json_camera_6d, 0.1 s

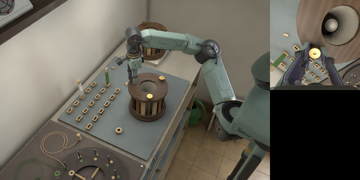R -6 -59 1249, 0 70 72, 33 68 -66, 25. Base. Camera 1916, 0 -70 -72
{"arm": {"position": [-0.006, -0.059, 1.249], "rotation": [0.945, -0.235, 0.229, 0.328, 0.679, -0.657], "gripper": 0.025}, "base": [0.000, 0.000, 0.000]}

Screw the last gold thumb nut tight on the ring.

{"arm": {"position": [-0.007, -0.059, 1.249], "rotation": [0.979, 0.147, -0.142, -0.204, 0.702, -0.682], "gripper": 0.021}, "base": [0.000, 0.000, 0.000]}
